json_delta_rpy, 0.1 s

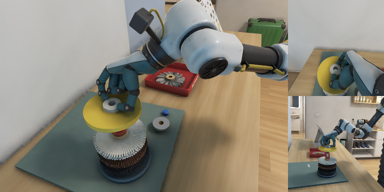R 526 -402 989, 46 32 -83, 57 -82 0, 21, tips 17 21 107, 17 70 108, 6 45 63, -10 42 56, -22 42 51. Base. Camera 513 -91 1250, -15 -77 -62, -97 24 -6

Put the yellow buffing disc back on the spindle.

{"arm": {"position": {"x": 0.4, "y": -0.5, "z": -6.8}, "grip": 0.06}}
